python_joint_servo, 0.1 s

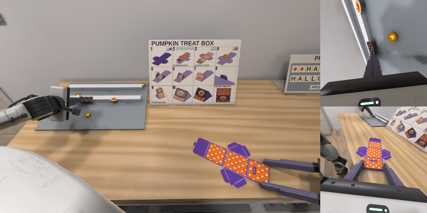R joints 28 30 -15 78 -89 90 -78, 491 -148 18, 0 85 -53, 100 0 0, 75. L joints 120 119 -138 113 16 -42 149, 395 657 43, 65 50 -57, -55 -20 -81, 0. Torso joints 356. Base. Head 31 43. Camera 141 43 500, 63 38 -68, 52 -86 0
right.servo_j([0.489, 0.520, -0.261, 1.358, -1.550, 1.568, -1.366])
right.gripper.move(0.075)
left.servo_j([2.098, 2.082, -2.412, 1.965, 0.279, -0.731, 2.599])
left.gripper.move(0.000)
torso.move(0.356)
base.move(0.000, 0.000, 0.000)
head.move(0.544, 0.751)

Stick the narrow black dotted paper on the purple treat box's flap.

right.servo_j([0.487, 0.521, -0.259, 1.362, -1.549, 1.569, -1.364])
right.gripper.move(0.070)
left.servo_j([2.102, 2.076, -2.405, 1.989, 0.262, -0.783, 2.588])
head.move(0.543, 0.751)
